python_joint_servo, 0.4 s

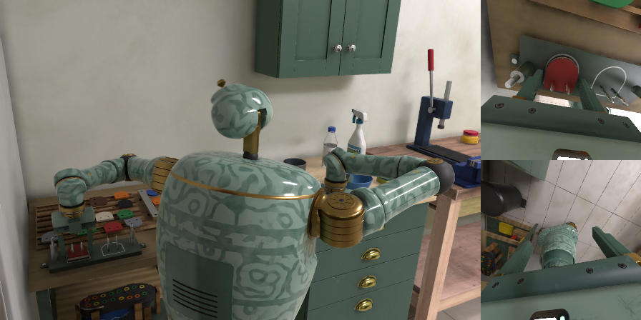R joints 114 37 -102 118 -113 98 -130, 433 -129 936, 0 0 -100, 0 -100 0, 110. L joints 78 58 109 136 -35 -128 -95, -57 481 901, 3 5 -100, 81 -58 0, 65. Torso joints 250. Base. Camera -772 -454 1564, 83 46 -33, 49 -87 2
right.servo_j([1.997, 0.641, -1.772, 2.064, -1.968, 1.717, -2.271])
right.gripper.move(0.110)
left.servo_j([1.358, 1.014, 1.899, 2.382, -0.605, -2.237, -1.661])
left.gripper.move(0.065)
torso.move(0.250)
base.move(0.000, 0.000, 0.000)

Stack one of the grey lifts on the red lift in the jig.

left.servo_j([1.380, 1.035, 1.809, 2.386, -0.629, -2.304, -1.634])
left.gripper.move(0.070)
